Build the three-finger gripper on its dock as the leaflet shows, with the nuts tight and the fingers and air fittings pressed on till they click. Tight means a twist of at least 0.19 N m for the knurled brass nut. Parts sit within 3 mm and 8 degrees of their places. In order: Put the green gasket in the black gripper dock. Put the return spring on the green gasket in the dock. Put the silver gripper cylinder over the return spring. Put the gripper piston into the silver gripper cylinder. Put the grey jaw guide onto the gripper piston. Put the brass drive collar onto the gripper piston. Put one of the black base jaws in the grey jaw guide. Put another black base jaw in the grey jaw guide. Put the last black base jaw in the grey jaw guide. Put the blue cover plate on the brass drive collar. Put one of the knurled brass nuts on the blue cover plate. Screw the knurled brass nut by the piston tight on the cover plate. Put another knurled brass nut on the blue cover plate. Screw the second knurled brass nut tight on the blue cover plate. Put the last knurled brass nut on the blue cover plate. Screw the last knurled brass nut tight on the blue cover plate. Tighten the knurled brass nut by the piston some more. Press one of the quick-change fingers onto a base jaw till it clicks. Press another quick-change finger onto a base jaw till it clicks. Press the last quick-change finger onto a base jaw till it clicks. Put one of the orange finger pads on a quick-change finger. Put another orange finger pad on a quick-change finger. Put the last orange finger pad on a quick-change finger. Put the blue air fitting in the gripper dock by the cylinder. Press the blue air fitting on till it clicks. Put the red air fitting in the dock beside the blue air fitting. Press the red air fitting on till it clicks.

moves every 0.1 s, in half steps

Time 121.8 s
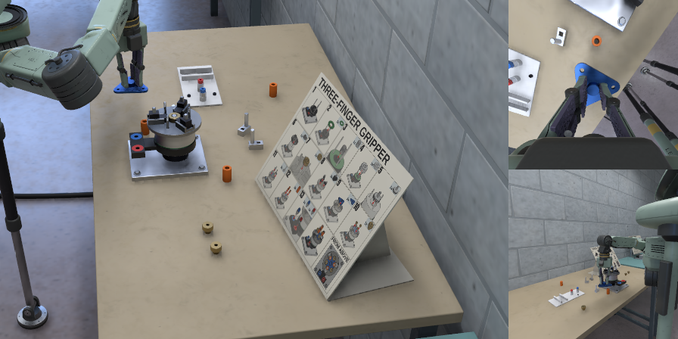C535 R431753702501600500420500440020e413707615

R552448423501472502500e441484464
R556454422498472501500e442474470
R558458421498472501500e451480477
R557458419497472499500e449472483
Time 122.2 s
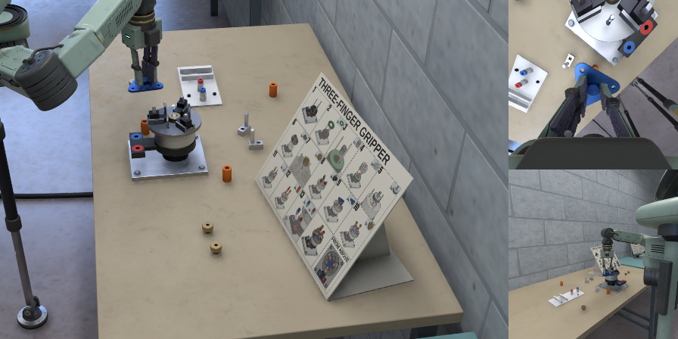C535 R442743686499600501434500425020e402703608

R555458420499472498500e461482486
R556460422499474498500e468480492
R559462418499474498500e474480496
R556470422497472499500e486490497
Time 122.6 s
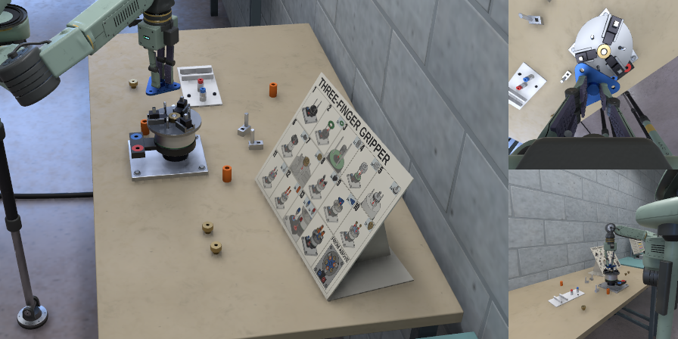C535 R453734670500600501450500414020e395699606

R544494435497476499500e498512494
R535520455499480498500e495512493
R519536474500484500500e485496496
R507534491500488500500e488494497
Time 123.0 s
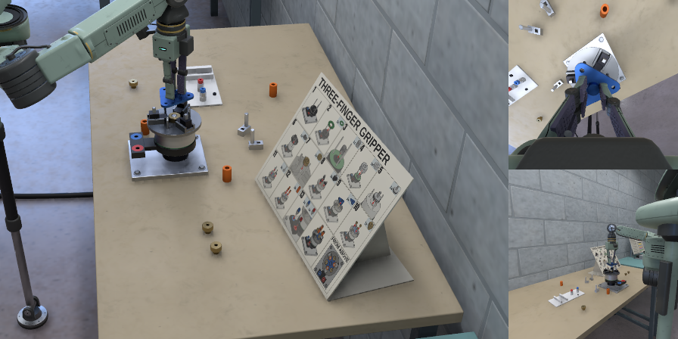C535 R461737660499600501463500407020e393700605

R500524500499494498500
R500514500
R500504500500498500500
R500500500
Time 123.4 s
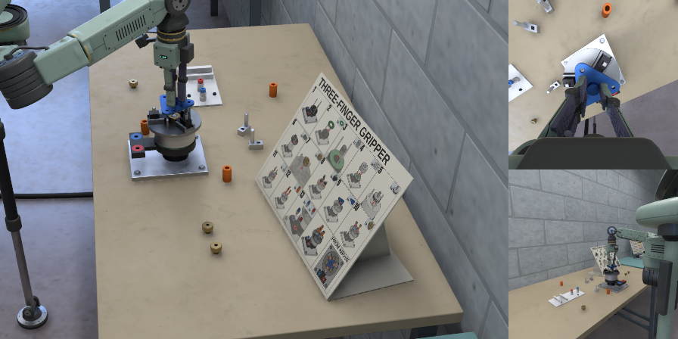C535 R461740659500600500466500406020e392700604

hold
hold
hold
R500504504
R499510507500502500500
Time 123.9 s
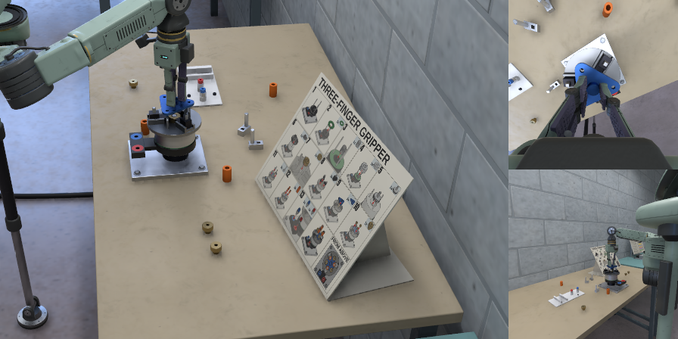C535 R461741660500600500467500406020e392701604

R498512505
R498510501
R500508500
R500510500
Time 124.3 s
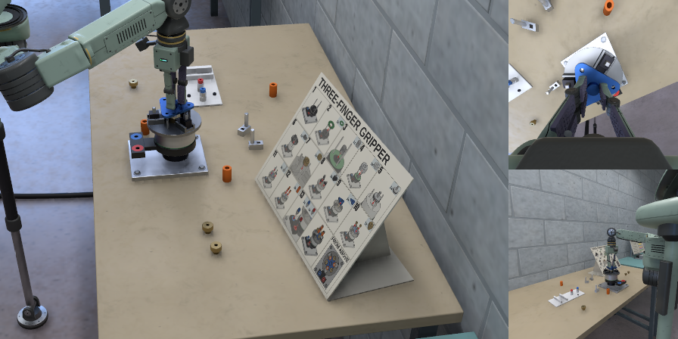C535 R461743660500600500466500406020e393701604

R500514500
R500516500
R500516500
R500514500
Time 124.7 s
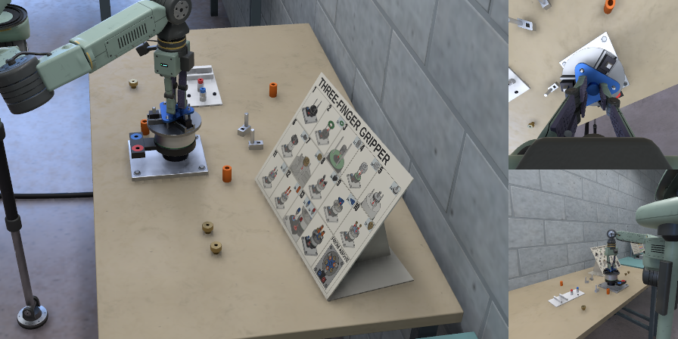C535 R460746660500600500466500406020e393703604

R500510500
R500506500
hold
hold
hold
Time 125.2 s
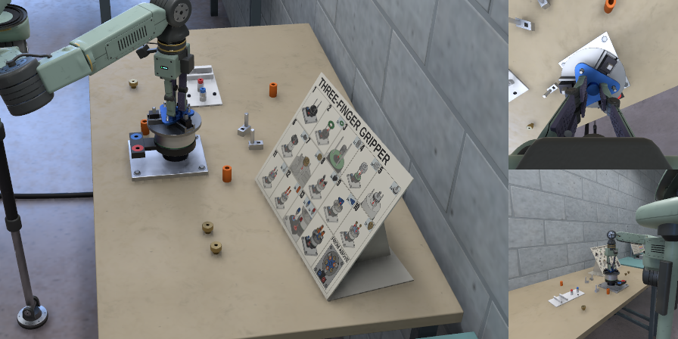C535 R461747660500600500466500406020e393704603

R500500500500500500510
R500500500500500500507
hold
hold
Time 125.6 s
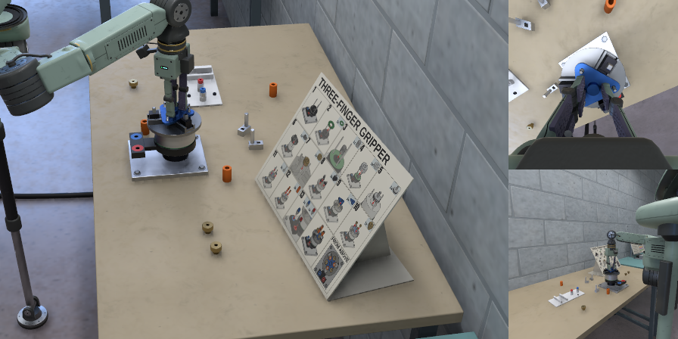C535 R461747660500600500466500406028e393704603

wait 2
R500492500
R500484500
R500476500
R500470500
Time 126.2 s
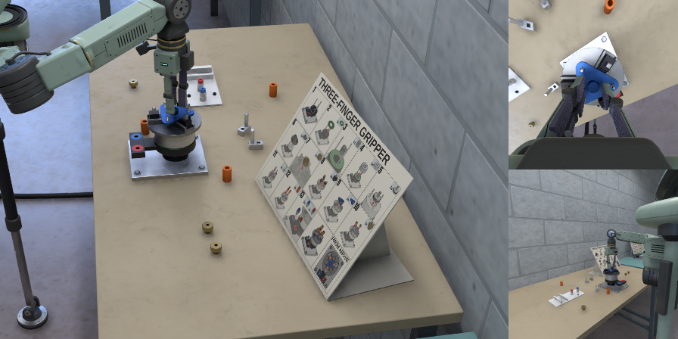C535 R460744660500600500466500406028e393702604

R499456503500498500500
R496448510500498500516
R484460539500496500500
R471486569498496501500
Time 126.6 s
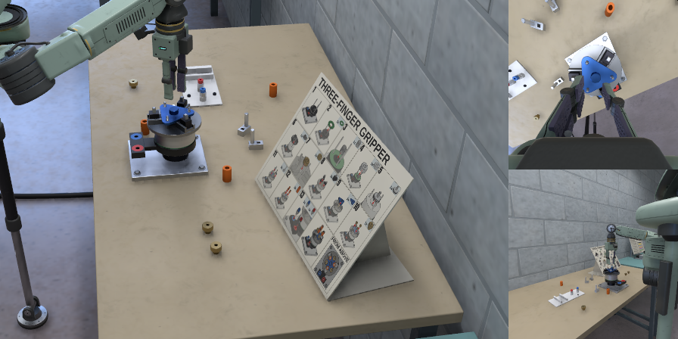C535 R459736663500600500467500406034e394698606

R463512587498494501500
R462528594500494500500e528486521
R462536594502494499500e532488523
R460538595
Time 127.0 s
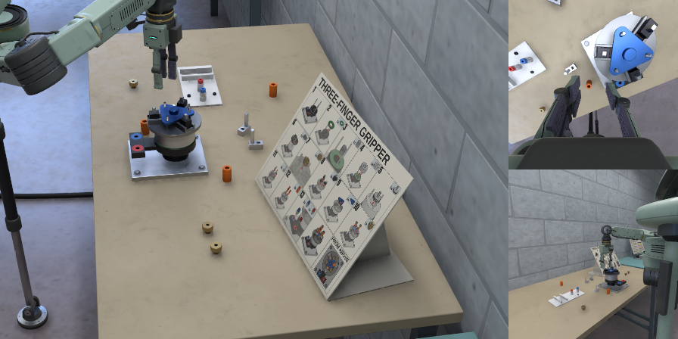C535 R452740682500600499471499404044e399695610

R460540595501494502500
R460540595501494502500e569522534
R462540594503494501500e574528540
R462540594502494499500
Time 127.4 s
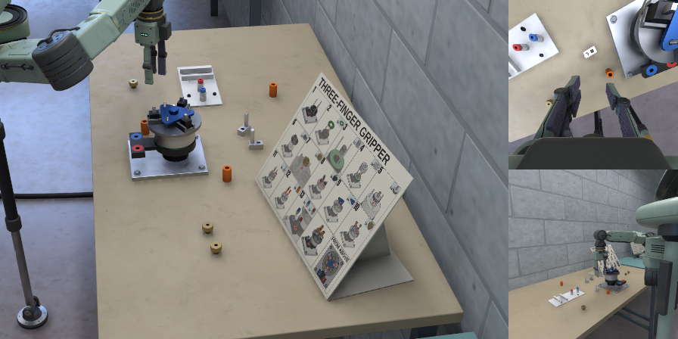C535 R444748701500600499475499403044e412697618

R460540595502494499500e571514559
R462538594502494499500e576526566
R461540597503494501500e573520573
R462538594501494502500e563502582
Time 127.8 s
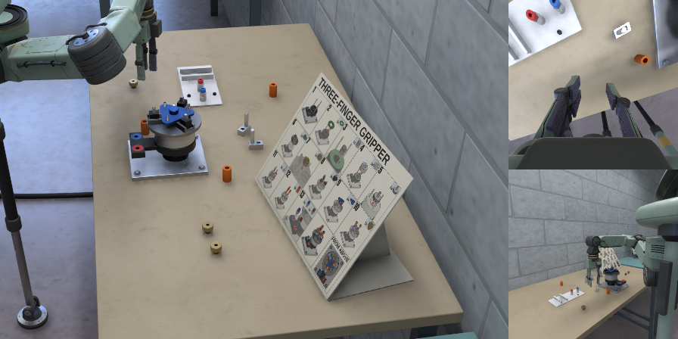C535 R436756721500600500479500402044e427699631

R459538593500494500500
R463540592502494499500
R467540581
R474538567503496501500
